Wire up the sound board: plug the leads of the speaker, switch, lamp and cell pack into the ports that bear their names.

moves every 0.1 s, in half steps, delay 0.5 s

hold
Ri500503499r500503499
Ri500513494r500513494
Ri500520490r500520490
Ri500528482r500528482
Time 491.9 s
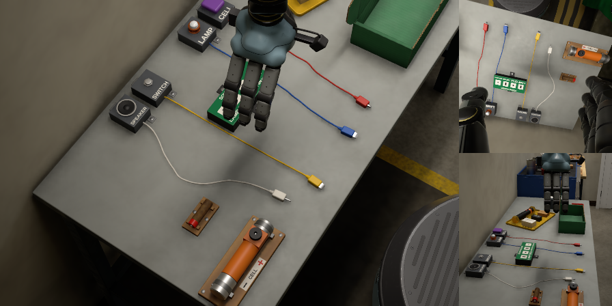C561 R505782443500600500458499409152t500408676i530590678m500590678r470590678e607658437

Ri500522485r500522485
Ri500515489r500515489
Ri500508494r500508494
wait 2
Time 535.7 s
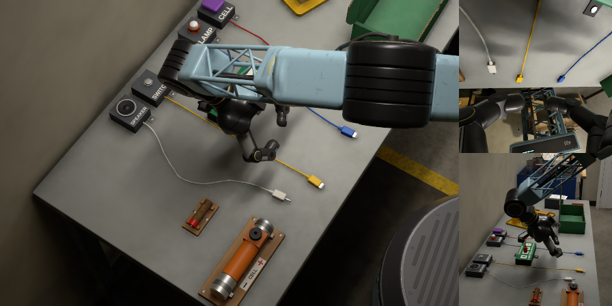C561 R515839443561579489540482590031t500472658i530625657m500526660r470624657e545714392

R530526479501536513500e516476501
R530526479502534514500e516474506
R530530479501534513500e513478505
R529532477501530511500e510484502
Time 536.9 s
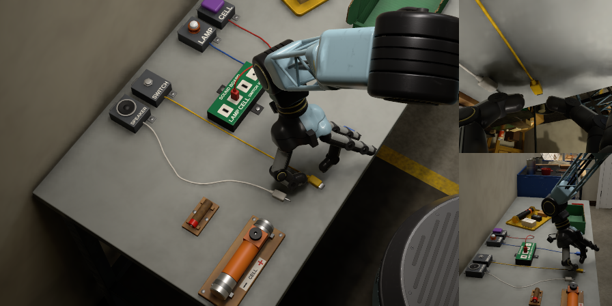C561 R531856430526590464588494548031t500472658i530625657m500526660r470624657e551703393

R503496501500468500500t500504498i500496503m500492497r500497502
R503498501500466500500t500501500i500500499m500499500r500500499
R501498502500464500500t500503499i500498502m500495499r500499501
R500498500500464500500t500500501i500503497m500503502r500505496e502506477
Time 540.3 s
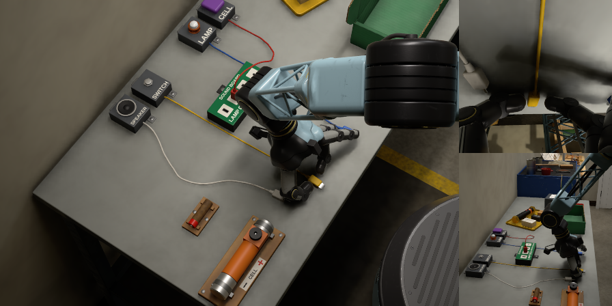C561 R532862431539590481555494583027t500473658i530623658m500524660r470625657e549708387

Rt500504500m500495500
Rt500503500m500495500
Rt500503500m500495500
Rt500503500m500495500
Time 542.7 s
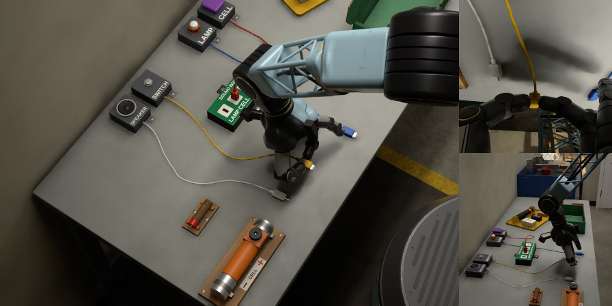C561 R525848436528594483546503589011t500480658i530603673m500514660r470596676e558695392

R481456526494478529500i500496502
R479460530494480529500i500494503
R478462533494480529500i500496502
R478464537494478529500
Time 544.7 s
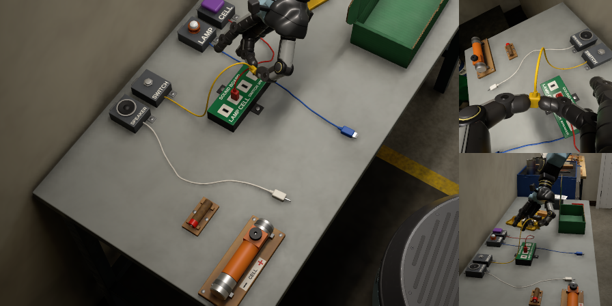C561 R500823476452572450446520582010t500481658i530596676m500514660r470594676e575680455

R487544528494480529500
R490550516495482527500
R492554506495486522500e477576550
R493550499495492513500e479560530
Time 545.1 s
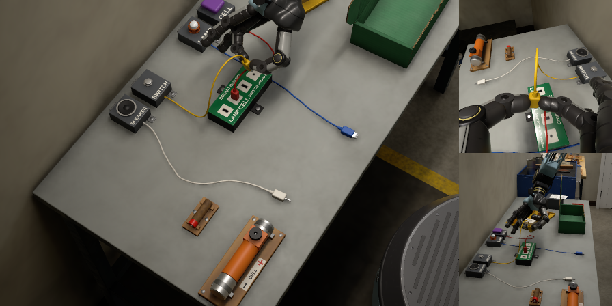C561 R496830484447558438430510570010t500481658i530596676m500514660r470594676e569694472

R495538498
R497520499t500514492i500499500m500477487
R500506500500500500500t500511494i500498501m500482491r500497501
Rt500508496i500497501m500488494r500496502
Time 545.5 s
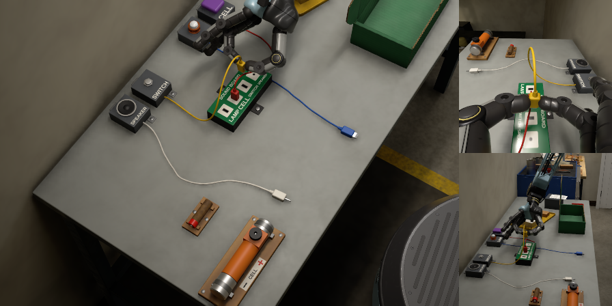C561 R494840488446545429420498559010t500481658i530596676m500514660r470594676e564710486

Rt500507496i500497501m500489495r500498501
Rt500508496i500499500m500487493r500501500
hold
R504504498
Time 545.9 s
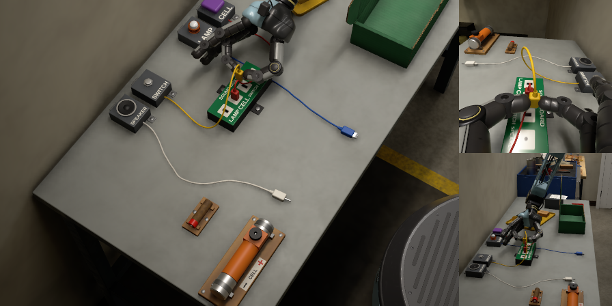C561 R493845488446543427419497558010t500481658i530595677m500514660r470594676e562716488

R508512498501500502500
R513516499
R513516500504502503500
R511514499
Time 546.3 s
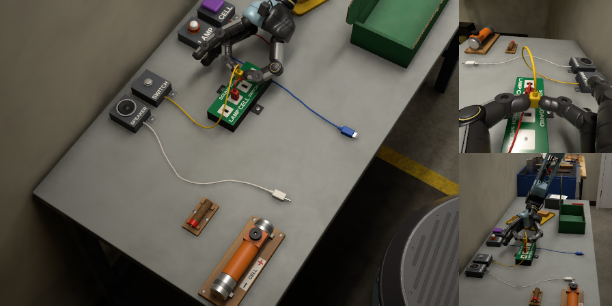C561 R493845488446543427419497558011t500480658i530593677m500515660r470592677e562716488

R504510500i500501499r500502499
R500510500
R500508500
R500506500
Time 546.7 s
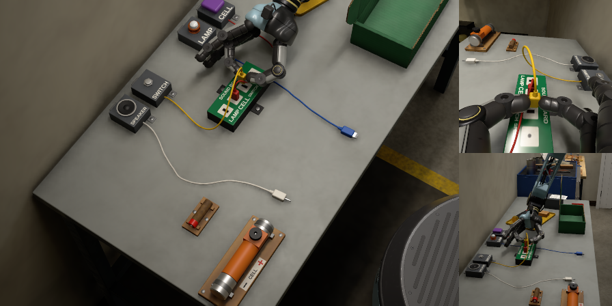C561 R495848488445543428419496559011t500480658i530593677m500515660r470593677e562717489

R500504500
Rt500510495i500501500m500484491
Rt500511494m500482490
Rt500513493m500479488
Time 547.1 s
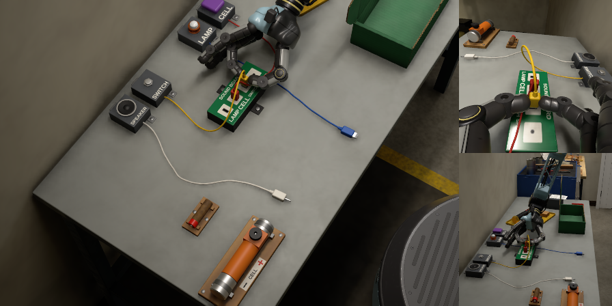C561 R496850488445543429419495559011t500480658i530594676m500515660r470594676e562718490

R499504498t500515491m500476485
R499506498t500517490m500474483
R499506498
hold
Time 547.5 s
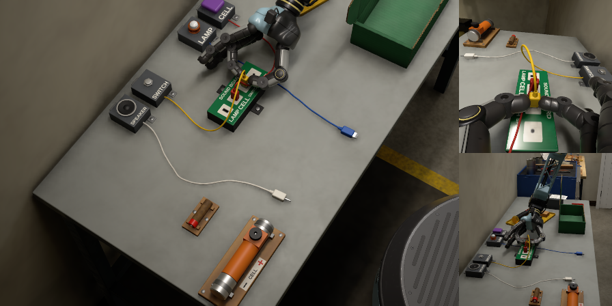C561 R496850488445543429419495559011t500480658i530595676m500514660r470594676e562718490

Rm500474484
hold
hold
R499502498
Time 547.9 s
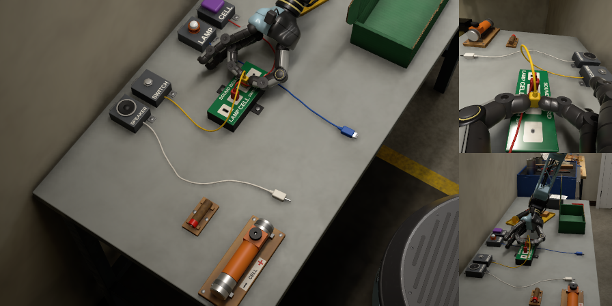C561 R496851488445543429419495559010t500481657i530595676m500514660r470594676e562718490

R499496498
R500494500501498497500
R502492504504498494500t500515492i500499501m500476486r500499500
R502496504504498494500t500512494i500496502m500481490r500497501
R502502504t500508496i500495502m500486493r500496502
R501508502i500498501m500487493r500499501
R500510500i500501499r500501500
R499510498t500510495m500484491
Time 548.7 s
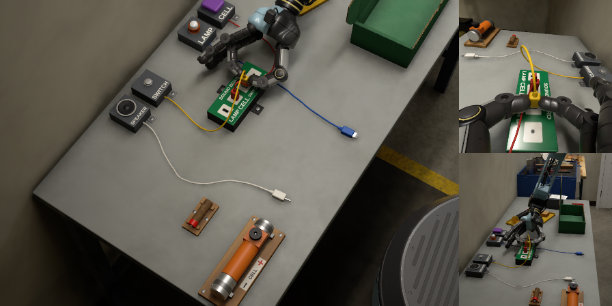C561 R496850488447546429419496558010t500481658i530595676m500514660r470594676e562717489

Rt500512494i500502499m500482490r500502499
Rt500513494m500479489
Rt500515493m500477487
Rt500517491i500501500m500474484
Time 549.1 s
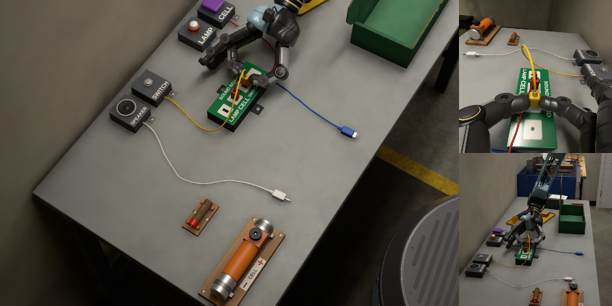C561 R496850488448547429418496558011t500480658i530592678m500514660r470592677e562717489

R499504498
R499498498
R496494497501502497500
R492494493503502496500
R494496492505502496500t500513493i500498501m500478488r500499501
R497504495t500510495i500496502m500484492r500496502
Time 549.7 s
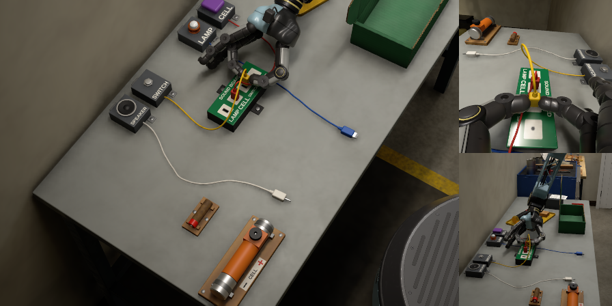C561 R496850488448547429418497558010t500481657i530595676m500514659r470594676e562717488

R499508498t500508496i500497501m500487493r500497501e491506495
R500510500i500499500r500499500
R500508500i500501499m500485492r500502499
R500508500t500511495i500502499m500483491
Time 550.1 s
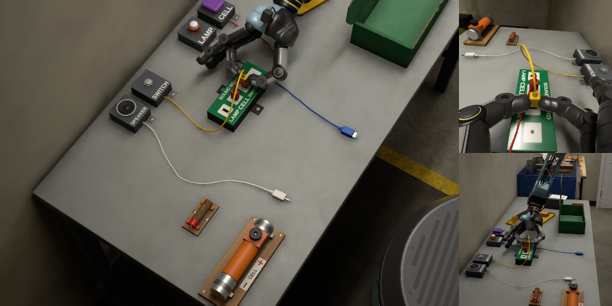C561 R495849487448549430419497559010t500481658i530595677m500514660r470594676e562714486

Rt500512493i500502499m500480489r500502499
Rt500514493m500478488
Rt500516491m500475485
R499504498t500518489m500472481r500501500
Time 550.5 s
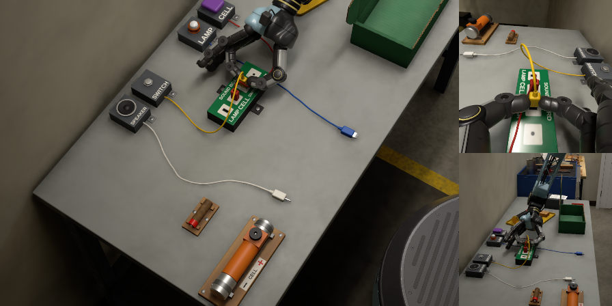C561 R495850487448550431419497559011t500480658i530592677m500514660r470592677e561715486

R499498498t500519489i500501500m500471481
R501496502
R504496505
R504498505497502499500t500515491i500498501m500475485r500498501
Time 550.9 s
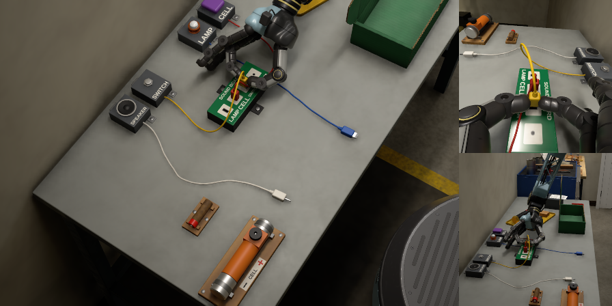C561 R495850487448550431419497559010t500481658i530594677m500514660r470594676e561715486

R503502501t500512494i500495502m500480489r500495502
R500506500500500500500t500509495m500485492
R500508500i500498500r500498500
R500508500i500501499r500502499
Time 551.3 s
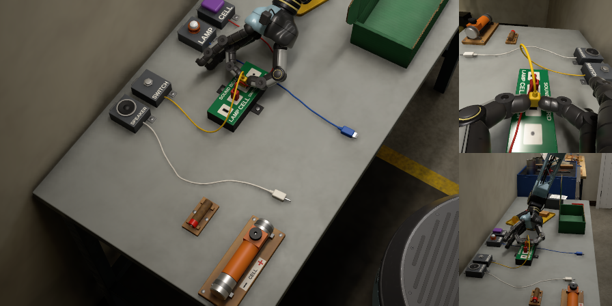C561 R495850487448550431419497559010t500481658i530595676m500514660r470595676e561714486

Rt500511494i500503499m500482490
Rt500513493i500503499m500479488r500503499
Rt500515492m500477486r500502499
Rt500517490i500501499m500473483
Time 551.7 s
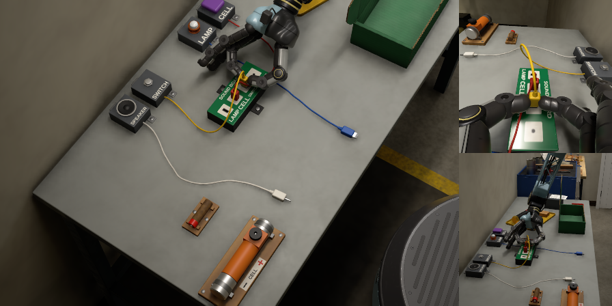C561 R495850488448550431420498559011t500481658i530590678m500514660r470590678e561715486

Rt500519489m500471480
R499508498
R499510498
R499512498
R499514498
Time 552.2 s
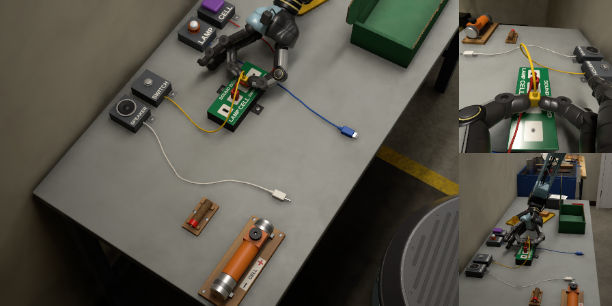C561 R496851488448550431420498559010t500481658i530593677m500514660r470593677e561715486

R498516496
R498516496
R498514496
hold
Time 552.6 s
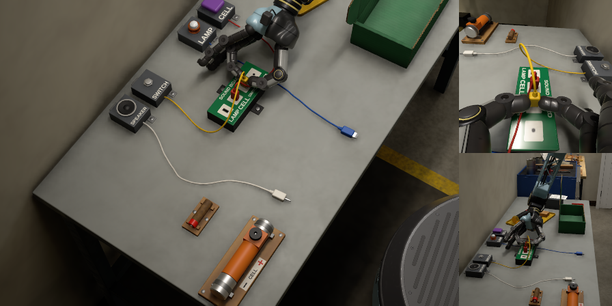C561 R496851488448550431420498559010t500481658i530594676m500514660r470594676e561716487

hold
R499508498t500518490i500501500m500472482r500501500
R500504500t500511493i500510496m500481488r500510495
R500502500t500500499i500520489m500499497r500517491
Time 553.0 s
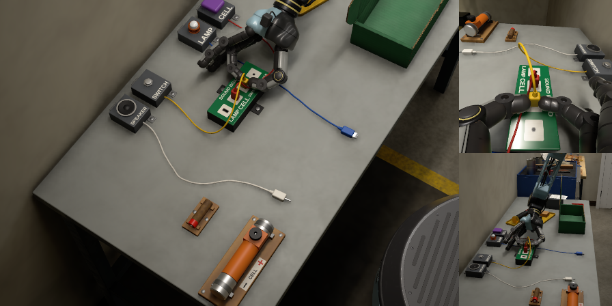C561 R496852488448550431420498559010t500481658i530594676m500514660r470594676e561717487

R500500500t500492501i500526483m500510500r500522487
R503488501t500491502i500522485m500512501r500517489
R507470506t500491501m500512501r500515489
R516448510t500493500m500506501r500510492e517460485
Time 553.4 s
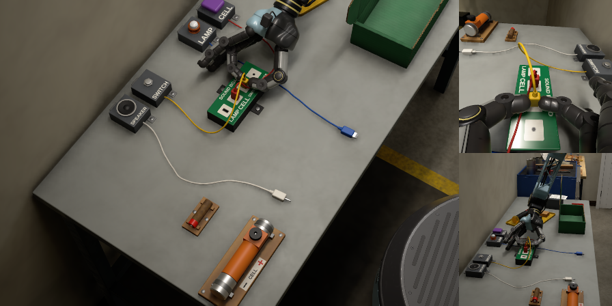C561 R496852488448550431420498559010t500481658i530597675m500514660r470596676e561717487

R523434511499502498500t500498499m500501500e524448480
R525428510500508491500t500501500e529432468
R528430509502514481500t500502500e531424457
R526438503501520475500e529424444
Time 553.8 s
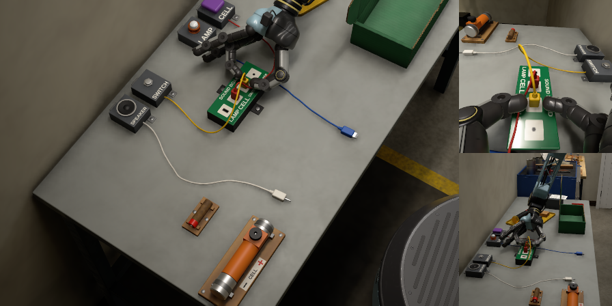C561 R496850488448550431420498559028t500473659i530623659m500524660r470618662e562714487

R521448497502522472500
R521454488502522471500
R521458479503522470500
R520468466504522471500
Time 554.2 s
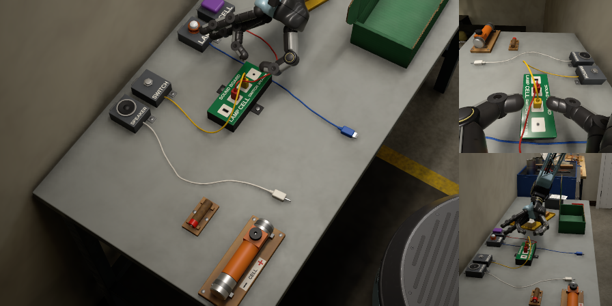C561 R502835491447554435424503564031t500472658i530624657m500526660r470625657e568700480

R515478457504522471500
R513488452503522470500
R511494448503522470500
R510502447503522470500
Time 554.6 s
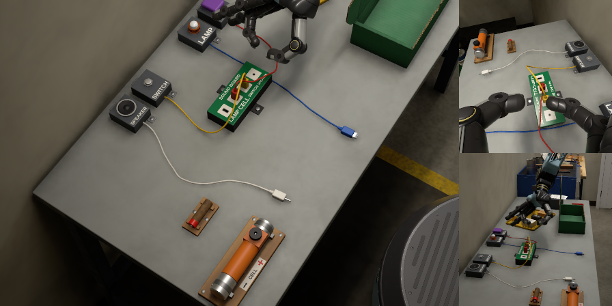C561 R506825489449566445438516577030t500473658i530624657m500526660r470625657e574686467

R508506447504522471500
R507512448504522471500
R505514449504522471500
R505516449503522470500e487496435
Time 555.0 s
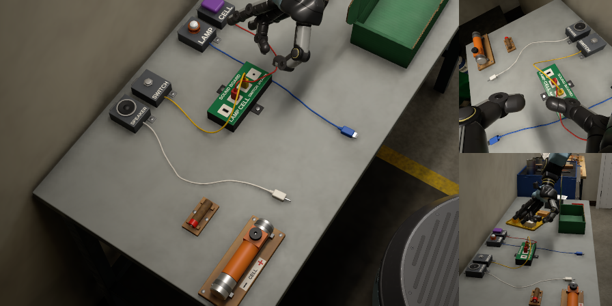C561 R510822479455577455457526586030t500473658i530624657m500526660r470625657e579676452

R504518452503524470500e484500433
R503520450504524471500
R501522451504522471500
R502524453503522470500
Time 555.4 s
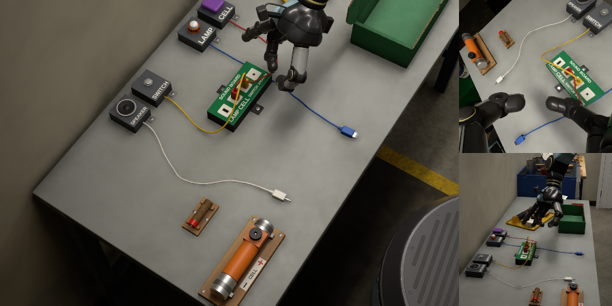C561 R512825469465586463478531593030t500473658i530624657m500526660r470625657e580672439

R500526453503522470500
R498526454504522471500
R501526455504522471500
R498528454502524471500
